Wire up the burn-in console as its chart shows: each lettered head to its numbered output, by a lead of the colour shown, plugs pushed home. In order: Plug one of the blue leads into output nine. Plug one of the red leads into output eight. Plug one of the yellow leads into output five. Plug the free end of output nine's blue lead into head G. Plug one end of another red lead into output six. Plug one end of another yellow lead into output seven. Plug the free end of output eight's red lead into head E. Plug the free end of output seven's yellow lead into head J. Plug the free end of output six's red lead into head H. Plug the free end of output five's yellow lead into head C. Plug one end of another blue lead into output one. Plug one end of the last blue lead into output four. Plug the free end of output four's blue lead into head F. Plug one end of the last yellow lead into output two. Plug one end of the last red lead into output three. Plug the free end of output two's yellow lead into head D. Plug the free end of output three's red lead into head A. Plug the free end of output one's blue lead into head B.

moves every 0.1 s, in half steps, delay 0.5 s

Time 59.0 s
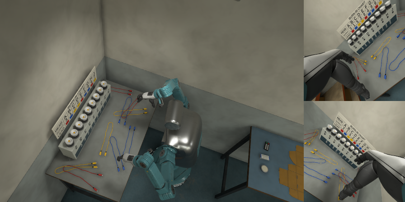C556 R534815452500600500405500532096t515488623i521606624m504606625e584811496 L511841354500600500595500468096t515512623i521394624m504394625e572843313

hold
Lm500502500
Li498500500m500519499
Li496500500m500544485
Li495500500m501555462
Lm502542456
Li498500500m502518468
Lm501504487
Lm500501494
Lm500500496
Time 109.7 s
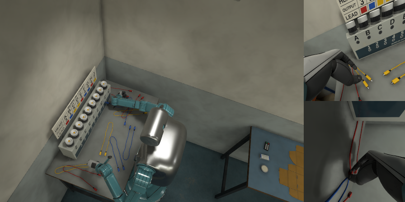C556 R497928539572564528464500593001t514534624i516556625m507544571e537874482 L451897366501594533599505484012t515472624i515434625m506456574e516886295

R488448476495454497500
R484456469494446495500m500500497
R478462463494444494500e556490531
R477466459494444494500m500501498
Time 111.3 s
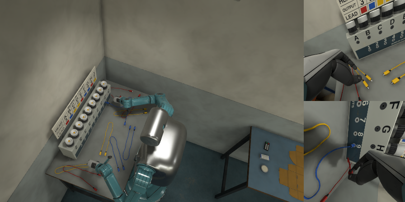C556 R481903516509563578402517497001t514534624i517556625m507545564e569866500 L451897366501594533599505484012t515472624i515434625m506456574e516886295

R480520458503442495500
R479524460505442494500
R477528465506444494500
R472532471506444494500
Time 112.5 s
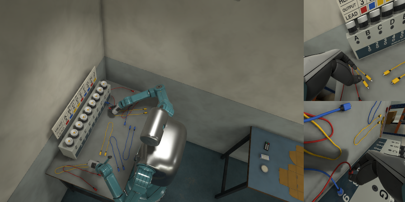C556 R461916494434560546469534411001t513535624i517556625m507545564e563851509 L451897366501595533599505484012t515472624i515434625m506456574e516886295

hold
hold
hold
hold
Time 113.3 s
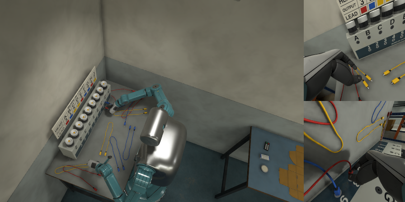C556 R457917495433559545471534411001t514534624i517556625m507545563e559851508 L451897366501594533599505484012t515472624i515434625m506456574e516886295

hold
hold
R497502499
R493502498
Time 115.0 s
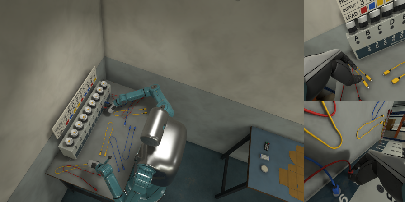C556 R453917496433560544471534410001t516535624i517556625m507545563e555852507 L451897366500594533599505484012t515472624i515434625m506456574e516886295

hold
R494500506501500502500t501520492i503479491
R498500501500500500500t500507498i501493498
R498500501t500499500i500501500
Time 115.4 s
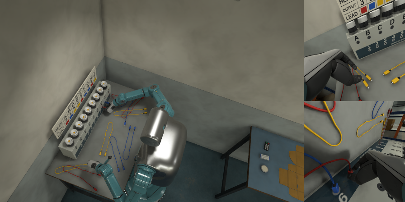C556 R452917496433560544472534410001t517535624i517556625m507545563e554852507 L451897366500594533599505484012t515472624i515434625m506456574e516886295

R498500501t500499500
Rt500498500i499502500
Rt500498500
Rt500495500i499506500m500500502
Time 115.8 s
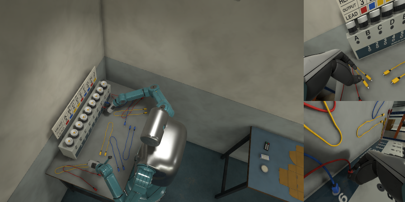C556 R452917496433560544472534410001t516534624i517557626m507545563e554852507 L451897366501594533599505484012t515472624i515434625m506456574e516886295

R502496499t499495500i499508499
R515482489i499506500m500499507
R531464478499502498500m500499504
R539450465493512490500m499499507
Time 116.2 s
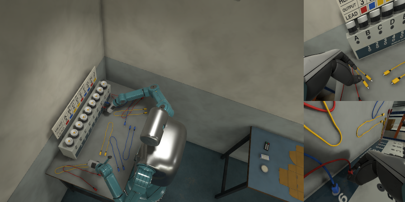C556 R452917496433560544471534410005t516532624i516559626m507545563e554852507 L451897366501594533599505484012t515472624i515434625m506456574e516886295

R538444454488526481500m499500505
R527456445481536472500m499500505
R513472441478542469500m500500502
R502486439475544468500m500500501
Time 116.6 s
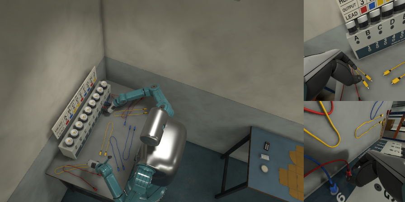C556 R455913494434560544471534411013t516527624i515566626m507544568e557850508 L451897366501594533599505484012t515472624i515434625m506456574e516886295

R495492437473542469500m500500501e438516476
R493498437470542470500
R491502438468542472500
R491506438467542475500
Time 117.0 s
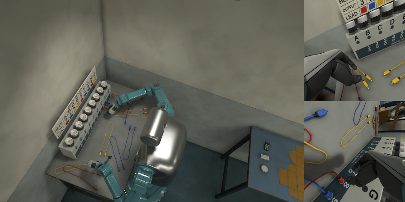C556 R462905482460578549454529416013t515527624i515566626m506543573e556850508 L451897366501595533599505484012t515472624i515434625m506456574e516886295

R492508440465540475500
R490508442464540478500
R490508442462540480500
R492510442461540483500
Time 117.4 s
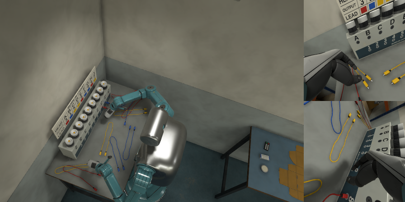C556 R462905470488591540437524426013t515527624i515566626m506543574e544854503 L451897366501595533599505484012t515472624i515434625m506456574e516886295

R492512442459540483500
R494512441458538486500
R496512440458538488500
R495512443458538492500
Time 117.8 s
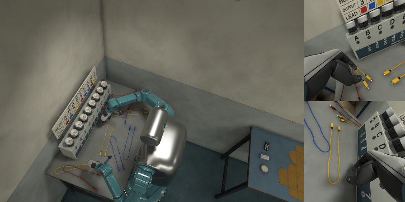C556 R460907455515598511419518444013t515527624i515566626m506543574e537858496 L451897366501595533599505484012t515472624i515434625m506456574e516886295

R497514442456538495500
R498516440455538497500
R498516440456536499500
R498518440455536504500
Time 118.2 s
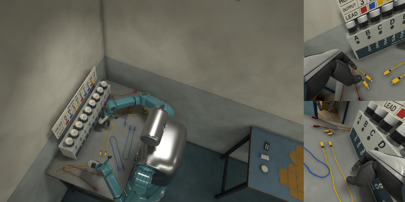C556 R460909443523595480409513461013t515527624i515566626m506543574e536865491 L451897366501595533599505484012t515472624i515434625m506456574e516886295

R500520439456536506500
R500522441456534507500
R500520446461530508500
R501520456473522506500
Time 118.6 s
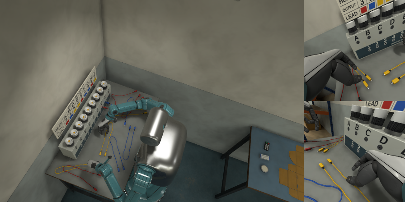C556 R458912428513581442401507487013t515527624i515566626m506543574e543873486 L451897366501594533599505484012t515472624i515434625m506456574e516886295

R500518466485514505500
R498514482492506502500
R499508490
R499504496
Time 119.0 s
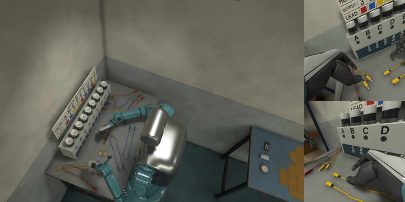C556 R458915416496562422400501507013t515527624i515566626m506543574e552883477 L451897366501594533599505484012t515472624i515434625m506456574e516886295

hold
hold
hold
Re491490519
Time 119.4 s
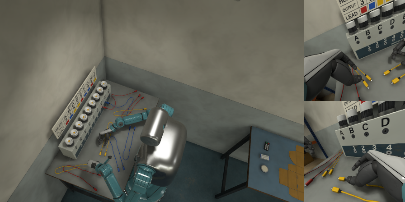C556 R457917411490556418401500513013t515527624i515566626m506543574e554886472 L451897366501595533599505484012t515472624i515434625m506456574e516886295

Re480474544
R500500500e471460555
Re466456553
Re466456546
Re468460537
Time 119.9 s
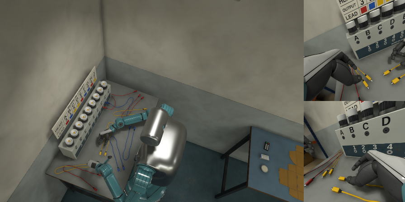C556 R457918411490556418401500513013t515527624i515566626m506543574e554886473 L451897366501594533599505484012t515472624i515434625m506456574e516886295

Re470462530
Re474468523
Re476472518
Re480474515
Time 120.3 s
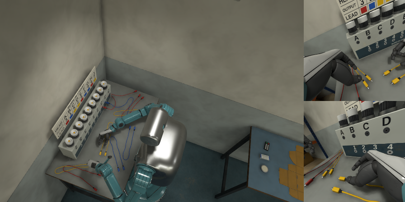C556 R457918411490556418401500513013t515527624i515566626m506543574e547877484 L451897366501594533599505484012t515472624i515434625m506456574e516886295

Re481478512
Re486482509
hold
hold
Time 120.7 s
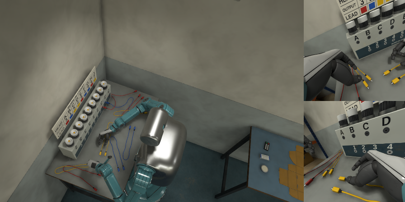C556 R457918411490556418401500513013t515527624i515566626m506543574e542871489 L451897366501595533599505484012t515472624i515434625m506456574e516886295

hold
R499502496
R496510480
R494522462
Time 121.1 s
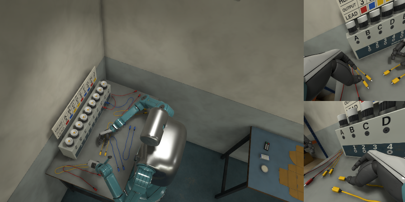C556 R457918411490556418401500512013t515527624i515566626m506543574e539867490 L451897366501594533599505484012t515472624i515434625m506456574e516886295

R492534448500498500500
R491538446t500502500i500496500
R493536458t499505500i500494500
R496530474i500494500
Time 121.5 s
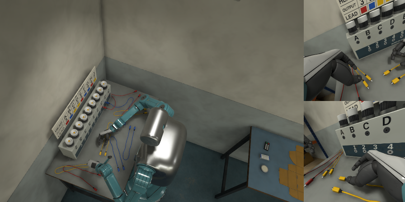C556 R457919408490556418401500512013t515527624i515566626m506543574e538868489 L451897366501595533599505484012t515472624i515434625m506456574e516886295

R498516488t500504500i501493500
Rt500504500i501493500
Rt500504500i501493500
R500502500t500501500i500497499
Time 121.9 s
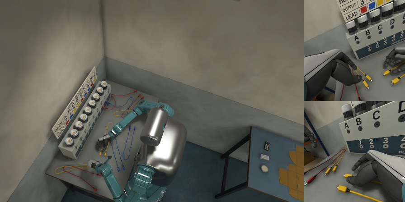C556 R455926399491556417401500511010t515529624i515563626m506543574e536875480 L451897366501595533599505484012t515472624i515434625m506456574e516886295

Rt501511497i502488495m500500498
Rt502521492i504478490m500500497
Rt503528488i505473486m500500497
Rm500500497
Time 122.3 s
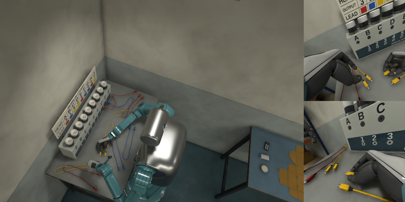C556 R455928398490556418401500512003t515532625i516557627m506543574e536876477 L451897366501594533599505484012t515472624i515434625m506456574e516886295

R501488502t503528488i505472486m500500497
R501466502500502500500m500500497
R502450508498512494500m500500497e522502516
R506446519498528486500
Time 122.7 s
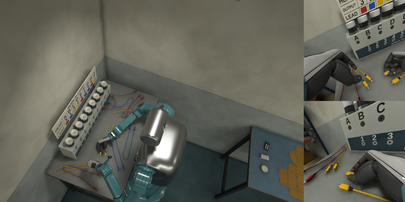C556 R455928398491556418401500512001t515534624i516555626m506543572e536876477 L451897366501594533599505484012t515472624i515434625m506456574e516886295

R505454536496540480500m500500497
R507466548493546479500
R505478557491548478500t505527489m500500497
R506484559489550478500
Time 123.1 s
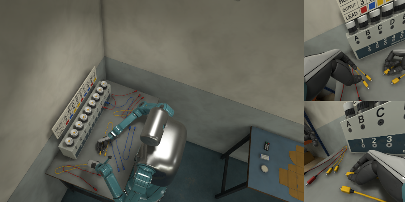C556 R455922398489556418401502515000t514534624i517556626m506544568e538876479 L451897366501594533599505484012t515472624i515434625m506456574e516886295

R506488559488550481500e541520485
R506492559484550482500m500501498
R506494559482550483500
R508496558482550483500
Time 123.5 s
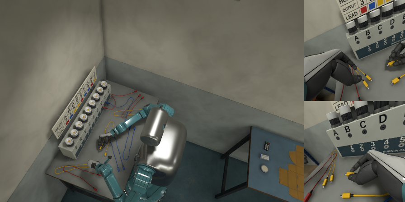C556 R456914408472555422412517544000t514535624i517556626m506544565e550882478 L451897366501594533599505484012t515472624i515434625m506456574e516886295

R508496558481548485500
R506498559479548488500t506527488e520512477
R503500558478550490500e517512476
R503502558479550492500
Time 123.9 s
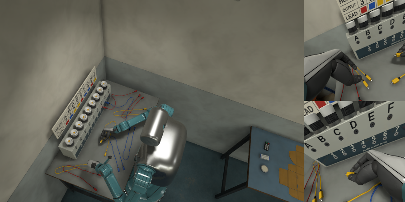C556 R457912421452552429436534569001t514534624i517556626m506545563e558886474 L451897366501594533599505484012t515472624i515434625m506456574e516886295

R503504556477548493500
R499506557477548495500
R492510555476550497500
R485516551477550499500e490512461
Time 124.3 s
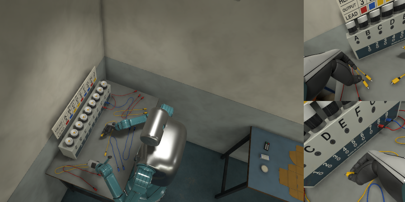C556 R457911435432547444471552580001t514535624i517556626m506545562e563889469 L451897366501594533599505484012t515472624i515434625m506456574e516886295

R476520543477548501500
R467522534480544504500
R462520525484532503500
R463514516492518502500
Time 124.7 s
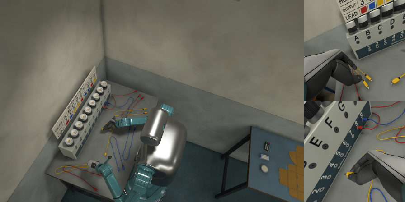C556 R456913448417541464501567574001t515535624i517556626m506545562e565892462 L451897366501595533599505484012t515472624i515434625m506456574e516886295

R470508512498508501500
R481504506
hold
R498500501
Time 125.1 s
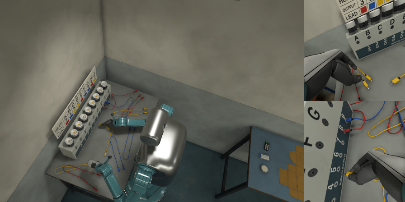C556 R449917455409536482518576562001t515535624i517556626m506545562e559893453 L451897366501595533599505484012t515472624i515434625m506456574e516886295

Rt506527489i505472486
hold
hold
hold
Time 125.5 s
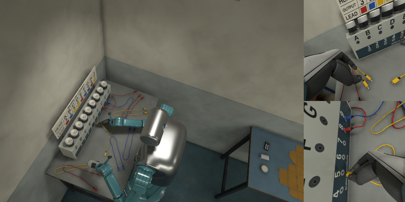C556 R445918456408536484519576562001t515535624i517556626m506545562e555893452 L451897366501595533599505484012t515472624i515434625m506456574e516886295

hold
hold
hold
hold
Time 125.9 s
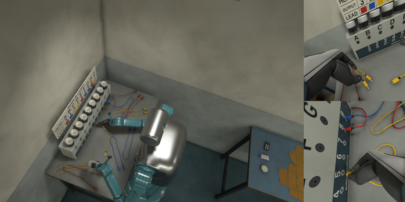C556 R445918457408536484519576562001t517534624i516556626m506545562e555893452 L451897366501594533599505484012t515472624i515434625m506456574e516886295

hold
Rt501527488
hold
hold
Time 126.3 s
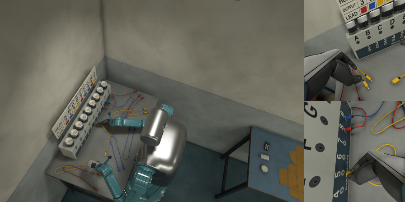C556 R445918457408536484519576562001t518534624i516556626m506545562e555893452 L451897366501594533599505484012t515472624i515434625m506456574e516886295

R498502501500496500500
R499504503500494500500
R495504506500494500500
R491502505
R489500504e491496511
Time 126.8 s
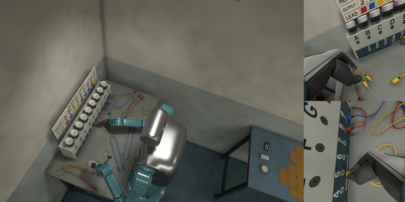C556 R445918457408536484519576562001t518534624i516556626m506545562e555893452 L451897366501594533599505484012t515472624i515434625m506456574e516886295

R489500504
R489500504
R486496502t501527489
R482492502
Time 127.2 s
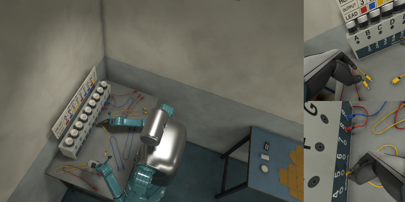C556 R444918457409536481517576562001t518534624i516556626m506545562e555892454 L451897366501595533599505484012t515472624i515434625m506456574e516886295

R478490503
R476492503
R475494501
R477496499
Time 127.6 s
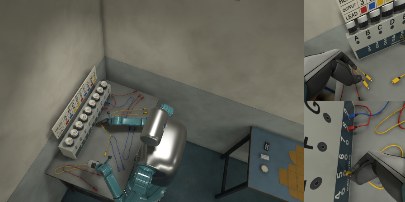C556 R443918458409536481517576562001t517534624i516556626m506545562e552892455 L451897366501594533599505484012t515472624i515434625m506456574e516886295

R482496497
R482498497
hold
hold
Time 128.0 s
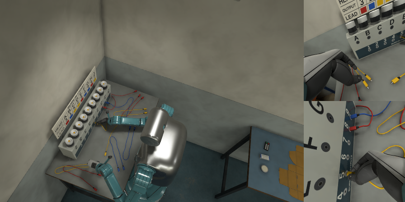C556 R441918458409537481518576562001t515535624i516556626m506545562e550891455 L451897366500595533599505484012t515472624i515434625m506456574e516886295

R491498499t503518494i504480492
R498500501500500500500t501504499i501495499
R498500501t500499500i500501500
R497500499t500499500i500501500
Rt500499500i500502500
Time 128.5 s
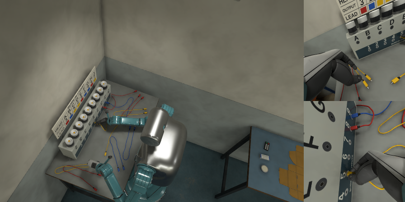C556 R440918458409537481518576562001t514535624i516556626m506545562e550891454 L451897366500594533599505484012t515472624i515434625m506456574e516886295

Rt500498500i500502500
Rt500494500i499508499m500500502
R503498501t501493500i499510499m500499507
R520488504t501496500i499506499m500499505
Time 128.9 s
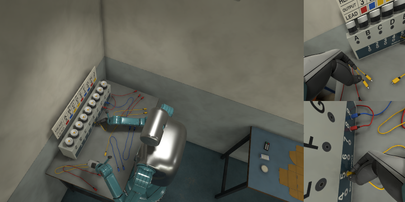C556 R440918458409537481518576562004t514533624i516558626m506545562e550891454 L451897366501594533599505484012t515472624i515434625m506456574e516886295

R541474510500498500500t501499500m500498505
R561460512506486498500t501501500i500499500m500498504e553500542
R567452514512472498500
R566456511520460498500m500500502
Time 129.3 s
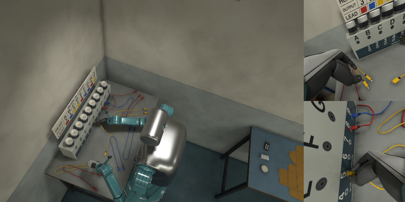C556 R440918458409537481518576562012t514528624i515565625m506544565e550891454 L451897366501594533599505484012t515472624i515434625m506456574e516886295

R561464506523454499500m500501502
R558472505523452501500
R561480508524450503500e567454586
R562486512525450505500m500501502e571440591
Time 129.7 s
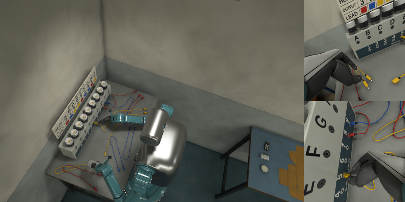C556 R451910461411539474513573567012t515527624i515567625m506542571e560891462 L451897366501594533599505484012t515472624i515434625m506456574e516886295

R560490519523450505500
R560492523521450508500
R559494528522450510500
R558496530521450514500
